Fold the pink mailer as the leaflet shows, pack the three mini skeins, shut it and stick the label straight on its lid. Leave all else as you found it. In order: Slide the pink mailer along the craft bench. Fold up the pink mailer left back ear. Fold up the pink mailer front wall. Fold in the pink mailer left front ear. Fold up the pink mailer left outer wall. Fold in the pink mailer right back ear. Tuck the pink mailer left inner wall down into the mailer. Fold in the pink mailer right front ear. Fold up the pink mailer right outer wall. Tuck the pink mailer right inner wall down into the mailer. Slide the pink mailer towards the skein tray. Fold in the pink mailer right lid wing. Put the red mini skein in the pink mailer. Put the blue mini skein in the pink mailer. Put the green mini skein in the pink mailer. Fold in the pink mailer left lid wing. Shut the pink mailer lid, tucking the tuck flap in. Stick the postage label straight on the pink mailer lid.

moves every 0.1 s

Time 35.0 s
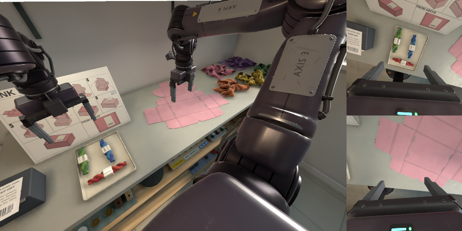C542 R508583374500600500568500574110e559501318 L420574315500600500568500574110e437493231 E452543

R500499498 L500499498
B499498500
B498493498
B496487496
B494480495
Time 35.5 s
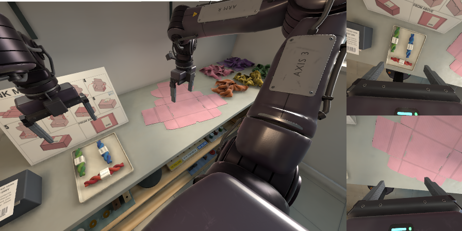C542 R509583374500600500568500574110e559501318 L421574316500600500568500574110e438493231 E452543

B491473493
B489467492
B488462490
B486457489
L500500499 B485453488
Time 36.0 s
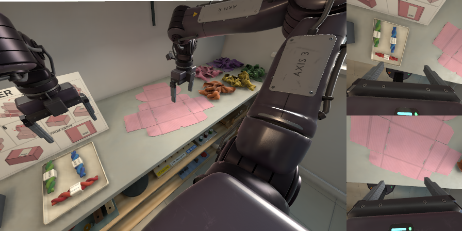C542 R508583374500600500568500574110e557501317 L421574316500600500568500574110e436493230 E452543

B484450488
B483447487
B481445486
B481444485
B481443485
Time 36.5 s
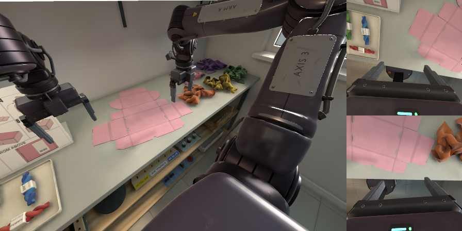C542 R508583374500600500568500574110e556501317 L421574315500600500568500574110e435493229 E452543

B481442485
B482443486
B483446486
B483448487
B484451487
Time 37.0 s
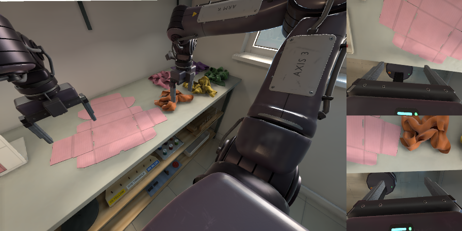C542 R508583374500600500568500574110e556500317 L420574315500600500568500574110e435493229 E452543

B485455488
B487460490
B488464491
B490470492
B492476494
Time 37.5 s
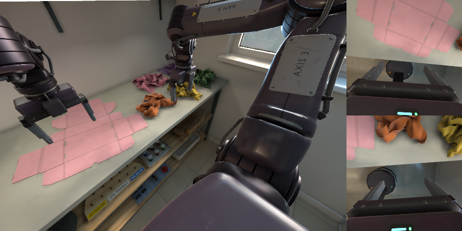C542 R507583374500600500568500574110e557500317 L420574315500600500568500574110e435493230 E452543

B495482496
B497489497
hold
hold
hold
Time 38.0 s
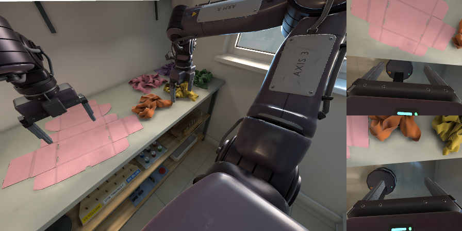C542 R508583374500600500568500574110e559500318 L420574315500600500568500574110e437493231 E452543

hold
hold
hold
hold
hold
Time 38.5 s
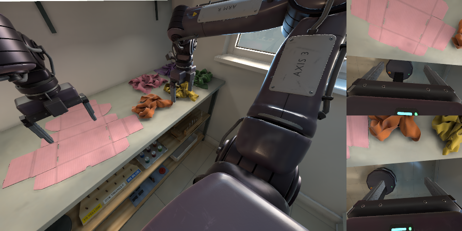C542 R508583374500600500568500574110e559501318 L420574315500600500568500574110e437493231 E452543

hold
R500498498 L500498498
R501495499e498496502 L501495499e500498503
R501490499e498491502 L501490499e500492503
R500485498e498486502 L500485498e500487503
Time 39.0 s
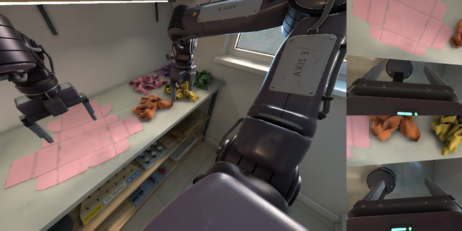C542 R508583374500600500568500574110e559501318 L421574315500600500568500573110e438494231 E452543

R500480498e497482502 L500481497e500484503
R500476498e497479501 L500477498e501482503
R500474498e496478500 L500474498e501481503
R500475499e496478501 L500475498e501481503
R500478499e497480502 L500479499e500482503
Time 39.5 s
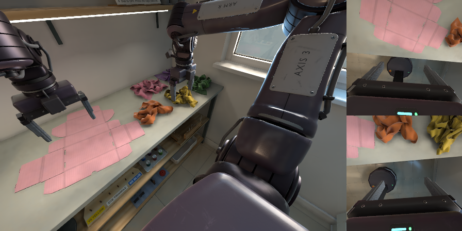C542 R508581374500600500568500574110e559501318 L420572315500600500568500574110e438494231 E452543

R500480498e498481502 L500480499e500483504
R500481498e498481502 L500481499e500483504
R500480498e497480502 L501480498e500482503
R501478498e497480502 L500479497e500482503
R501479498e497481502 L500480498e500482503
